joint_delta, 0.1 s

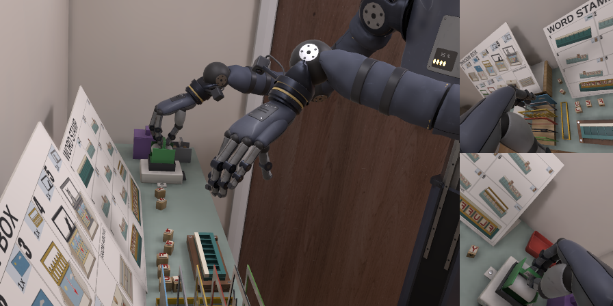R joints -18 40 27 98 37 -52 8, 432 -572 106, 12 -6 -99, 92 -37 13, 3, tips 15 37 125, 21 56 125, 4 55 126, -13 50 122, -28 52 109. L joints 71 6 -77 80 34 -84 71, 608 -61 237, 0 0 -100, -100 0 0, 96, tips 15 12 123, 21 -106 124, 4 -106 125, -13 -107 122, -28 -104 102. Torso joints 811. Base. Camera 1130 504 564, -62 -71 -35, -78 62 12

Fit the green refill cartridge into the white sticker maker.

R503494492488495514496497t501515495i499492497m500494497r500500500l500501500 B500500500
